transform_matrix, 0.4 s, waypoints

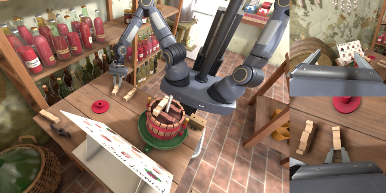R 262 -483 787, 38 11 -92, 28 -96 0, 22. L 330 277 1201, 82 -57 -7, -57 -81 -14, 110. Base. Camera 850 -43 1439, -64 -26 -72, -44 89 7
right matrix: 0.882 0.277 0.382 0.262 0.254 -0.961 0.111 -0.483 0.398 -0.001 -0.918 0.787; gripper: 0.022
left matrix: -0.025 -0.571 0.820 0.330 -0.158 -0.808 -0.568 0.277 0.987 -0.143 -0.070 1.201; gripper: 0.110
base: 0.000 0.000 0.000

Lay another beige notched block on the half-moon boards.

right matrix: 0.883 0.276 0.380 0.263 0.253 -0.961 0.111 -0.482 0.396 -0.001 -0.918 0.793; gripper: 0.000
left matrix: -0.025 -0.571 0.820 0.330 -0.157 -0.808 -0.568 0.277 0.987 -0.143 -0.070 1.201
